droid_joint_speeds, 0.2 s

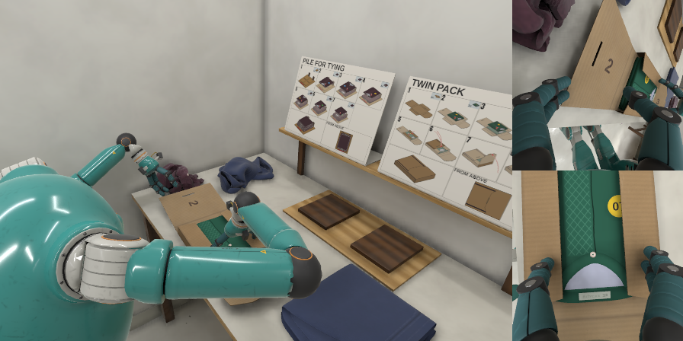R joints 80 61 -67 113 -101 57 -96, 472 -67 53, 15 45 -88, 97 -25 4, 126, tips 0 -74 145, 12 73 146, -12 73 146. L joints 29 49 16 105 -101 92 -57, 489 325 89, 34 -54 -77, 13 -79 61, 77, tips 0 46 145, 12 -46 147, -12 -50 147. Torso joints 440. Base. Camera -79 -715 757, 63 62 -47, 70 -72 -1

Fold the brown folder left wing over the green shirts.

[0.00, -0.01, 0.00, -0.01, 0.00, 0.00, 0.00, 0.00, 0.000, 0.000, 0.000, 0.000, 0.000, 0.000, 0.000, 0.000, 0.000, 0.14, 0.05, 0.06, 0.13, 0.07, 0.17, 0.23, 0.41, 0.000, 0.000, 0.000, 0.000, 0.000, 0.000, 0.000, 0.008, 0.001, 0.001, 0.000, 0.000, 0.00]
